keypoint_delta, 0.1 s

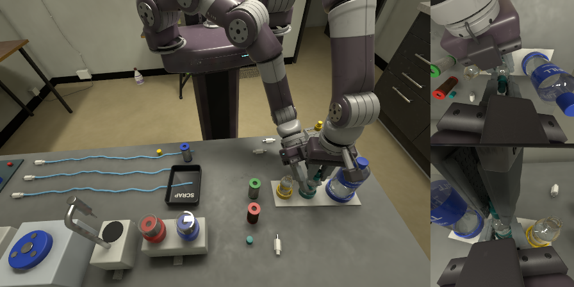R 243 542 297, 27 55 -79, -94 -1 -33, 34. L 243 485 294, 0 100 -1, 99 0 -17, 21. Base. Camera 596, -5 75 66, 100 7 0

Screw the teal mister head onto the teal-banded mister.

R501500499467500490531500512 L500504503479499505519499498 B500500500
